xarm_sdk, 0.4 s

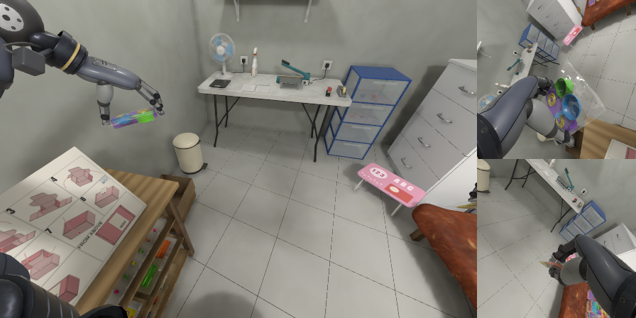R 512 -450 253, 10 2 -99, 97 20 10, 3, tips 15 37 124, 24 55 126, 6 55 125, -10 43 55, -22 42 51. L 450 379 384, 12 12 -98, -71 71 0, 96, tips 15 16 122, 21 -108 123, 4 -104 126, -13 -103 122, -27 -99 105. Base. Head 16 41. Camera 134 23 592, 72 20 -66, 27 -96 0
right.set_servo_cartesian([511.7, -449.7, 253.2, 174.1, 0.0, 101.6])
right.set_gripper_position(30)
right.move_thumb(14.6, 36.8, 124.1)
right.move_index(23.7, 55.1, 125.5)
right.move_middle(6.2, 55.5, 125.1)
right.move_ring(-9.9, 43.4, 55.5)
right.move_little(-21.8, 42.1, 50.8)
left.set_servo_cartesian([450.0, 378.6, 383.9, -179.8, 10.0, -135.0])
left.set_gripper_position(850)
left.move_thumb(14.8, 15.5, 121.6)
left.move_index(21.1, -107.8, 122.8)
left.move_middle(4.1, -104.2, 126.0)
left.move_ring(-12.7, -102.7, 122.4)
left.move_little(-27.3, -99.4, 104.9)
base.move(0.0, 0.0, 0.0)
head.move(15.6, 41.2)

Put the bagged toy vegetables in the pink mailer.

right.set_servo_cartesian([510.1, -450.0, 254.0, 174.0, 0.0, 101.6])
right.set_gripper_position(0)
right.move_thumb(15.5, 52.5, 118.2)
right.move_index(22.2, 48.2, 123.0)
right.move_middle(5.5, 51.0, 122.8)
right.move_ring(-10.0, 43.4, 55.2)
right.move_little(-21.0, 41.3, 51.5)
left.set_servo_cartesian([448.0, 378.2, 385.0, -179.8, 10.1, -135.0])
left.set_gripper_position(810)
left.move_thumb(13.7, 2.6, 124.6)
left.move_index(21.2, -99.5, 124.9)
left.move_middle(4.1, -96.4, 126.8)
left.move_ring(-12.6, -100.6, 122.9)
left.move_little(-27.5, -101.0, 104.6)
base.move(-106.9, -0.4, 0.4)
